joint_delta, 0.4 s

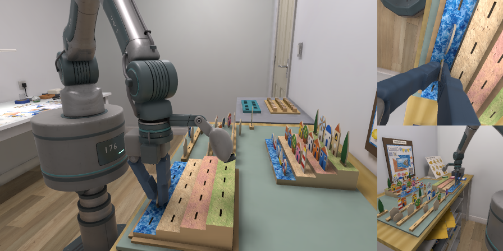R joints 26 45 96 0 39 48, 558 -256 42, 0 0 -100, 96 27 0, 2. Torso joints 170. Base. Camera 822 -616 335, -45 85 -29, 89 46 -3

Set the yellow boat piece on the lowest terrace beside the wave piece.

R500502500500498500515 B500500500
